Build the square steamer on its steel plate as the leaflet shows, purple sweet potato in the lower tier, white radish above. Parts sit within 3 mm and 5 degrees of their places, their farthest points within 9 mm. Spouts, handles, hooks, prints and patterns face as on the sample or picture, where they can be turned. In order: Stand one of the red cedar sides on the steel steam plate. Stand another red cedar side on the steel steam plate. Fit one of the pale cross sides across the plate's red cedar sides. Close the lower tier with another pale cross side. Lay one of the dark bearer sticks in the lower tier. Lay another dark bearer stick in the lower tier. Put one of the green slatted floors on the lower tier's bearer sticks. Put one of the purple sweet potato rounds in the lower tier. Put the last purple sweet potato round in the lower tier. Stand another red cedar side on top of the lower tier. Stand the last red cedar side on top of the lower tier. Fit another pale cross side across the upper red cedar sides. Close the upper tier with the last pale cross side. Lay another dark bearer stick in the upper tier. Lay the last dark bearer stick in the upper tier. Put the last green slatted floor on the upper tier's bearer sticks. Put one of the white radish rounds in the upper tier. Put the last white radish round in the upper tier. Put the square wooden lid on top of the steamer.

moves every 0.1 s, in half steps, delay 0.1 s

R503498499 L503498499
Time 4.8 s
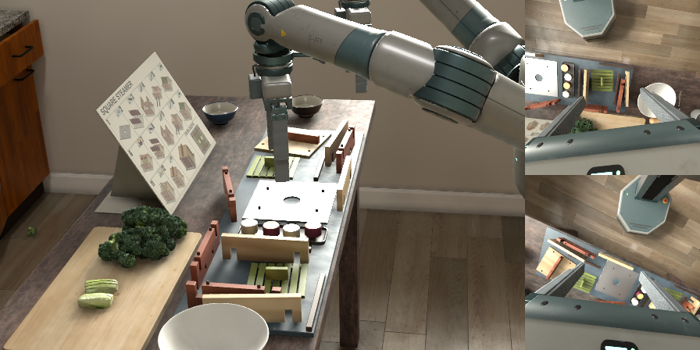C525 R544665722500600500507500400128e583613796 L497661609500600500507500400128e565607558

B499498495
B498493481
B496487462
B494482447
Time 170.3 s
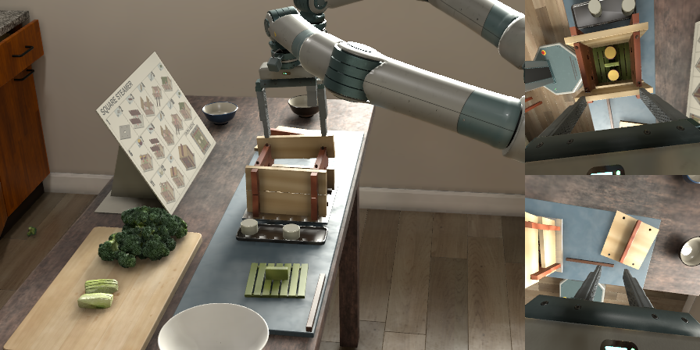C525 R522697777500600500521500598050e597630817 L509697725507600499402507521124e536632647

L489526498503502521500
L486526500505502525500
L491526499504502519500
L498530496502500511500
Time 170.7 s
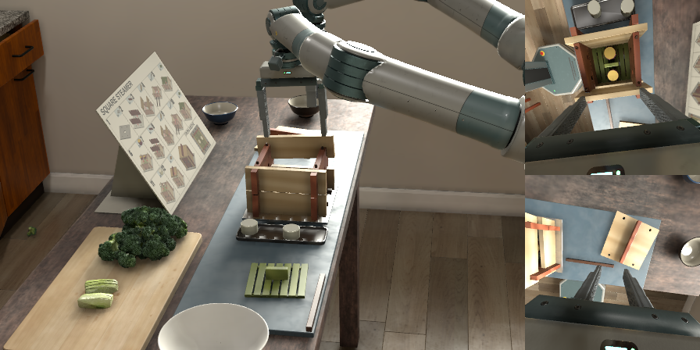C525 R522697777500600500521500598050e597630817 L508697725504600499402504521125e536631646

L505530496502500504500
L508530496501502503500
L503528495502502508500
L498528496503502514500
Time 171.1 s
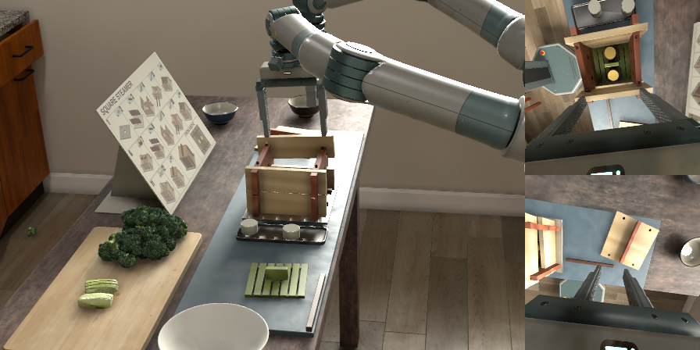C525 R522698777500600500521500598050e597630817 L509697725506600499402506521124e536632646

L497534498
L494544498
L494552498
L494558498e493516493
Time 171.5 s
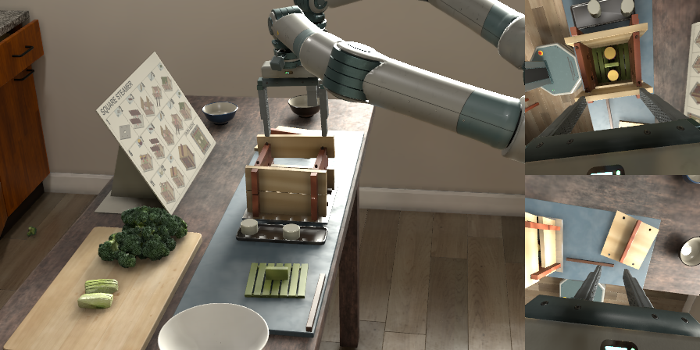C525 R523697777500600500521500598050e597630817 L509697725505600500402505521124e535632646

Le493514488
hold
L497556498
hold
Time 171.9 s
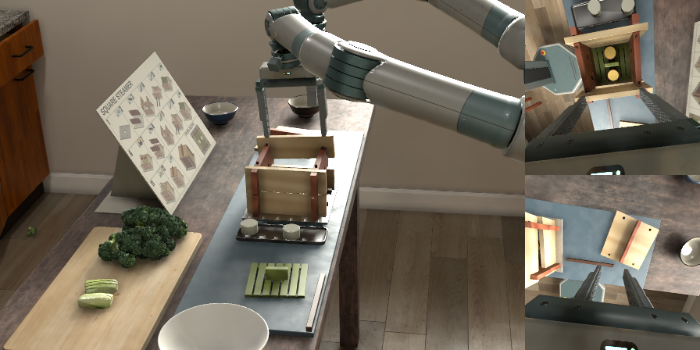C525 R522697777500600500521500598050e597630817 L509697725507600499402507521124e536632647

hold
L488552499503500521500
L483550500505500525500
L491550503503500521500
L499550504503502514500
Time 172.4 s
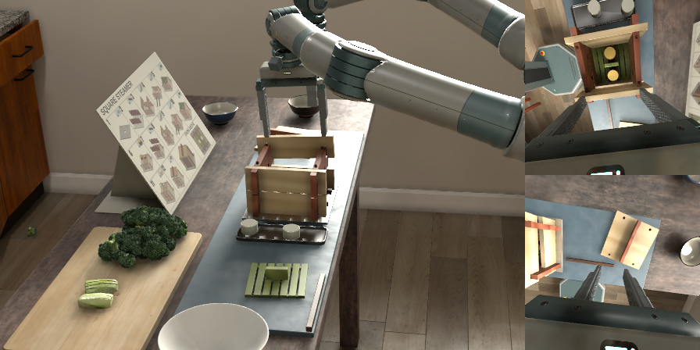C525 R523697777500600500521500598050e597630817 L509697725505600499402506521125e536632647

L506550499502502508500
L512550493501502506500
L505548489502500511500
L496548488503500517500
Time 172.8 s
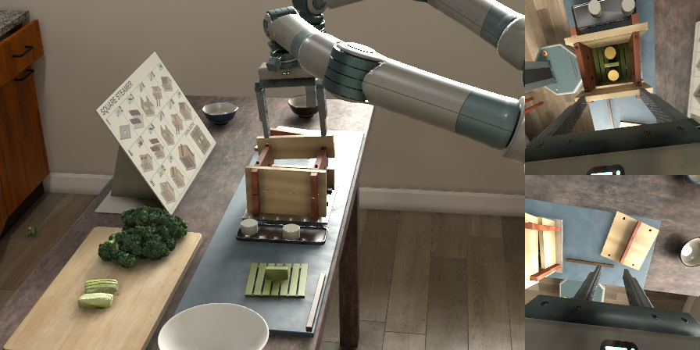C525 R522698777500600500521500598050e597630817 L509698725508600499403508521125e536632647

L496552492
L495556497
L496556499
hold
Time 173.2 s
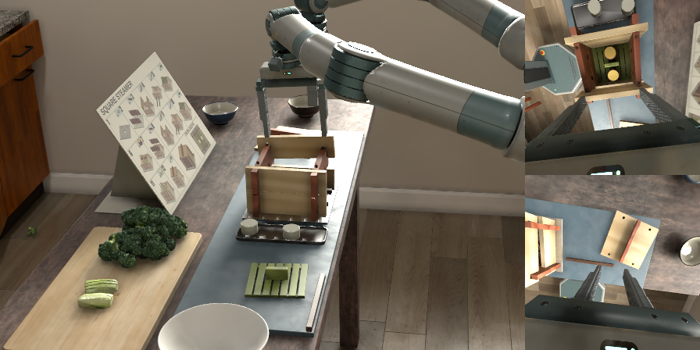C525 R522697777500600500521500598050e597630817 L509697725506600500402506521125e536632646

hold
L497556498
hold
L497554498
L497540498
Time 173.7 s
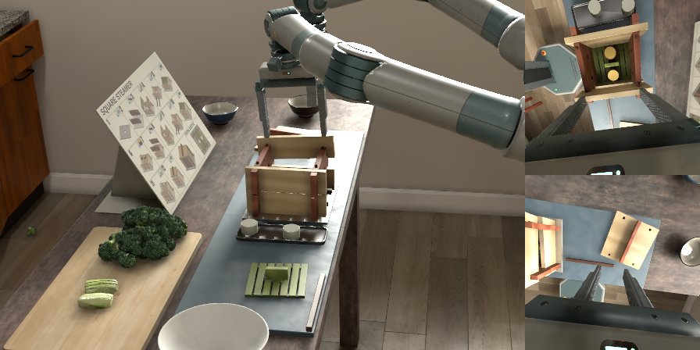C525 R522697777500600500521500598050e597630817 L509697725507600499402507521125e536632647

L495528497503500517500
L488526499504500522500
L482526502507500526500
L489526505504500519500
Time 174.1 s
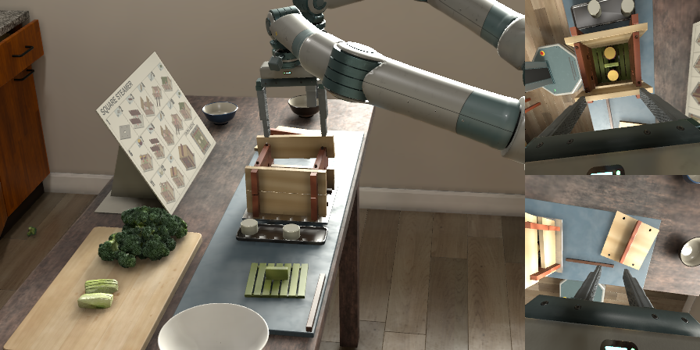C525 R522697777500600500521500598050e597630817 L508697725504600499402504521126e536631646

L501530506502502508500
L510530500500502500500e497506498
L513528492500500500500e495506487
L505526489503500507500e494498477
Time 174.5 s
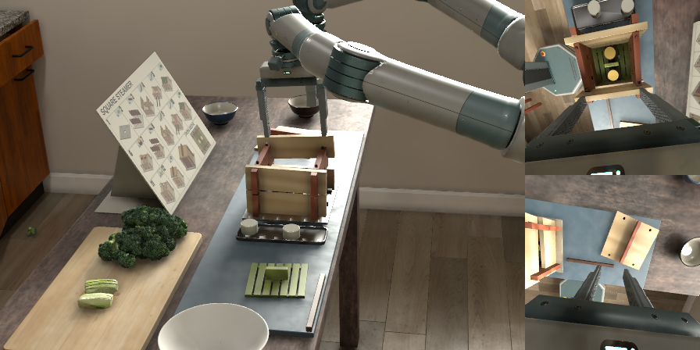C525 R522698777500600500521500598050e597630817 L509697725507600498402507521125e536631647

L497526486504500515500e490504472
L493534488e490510479
L493542493
L494552498
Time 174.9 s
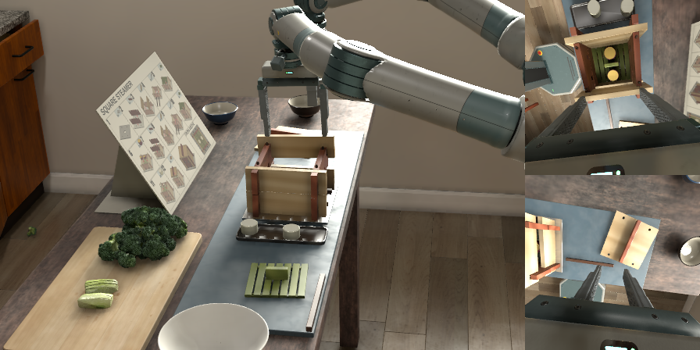C525 R523697777500600500521500598050e597630817 L509697725504600500402504521125e535631644

L494558501
L496558499
hold
hold
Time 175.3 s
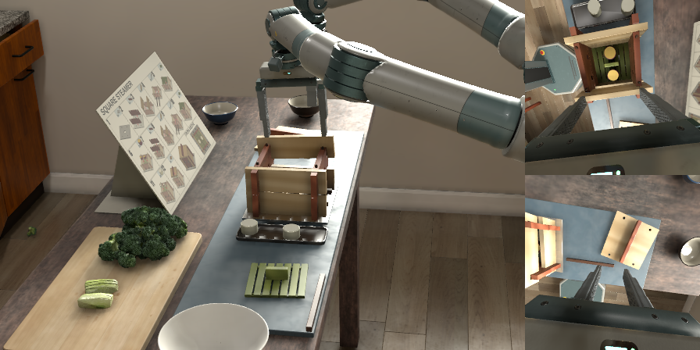C525 R522697777500600500521500598050e597630817 L509697725506600500402506521125e536632646

L486554500503500521500
L479550503504500527500
L487550505503500521500
L498552506501500513500
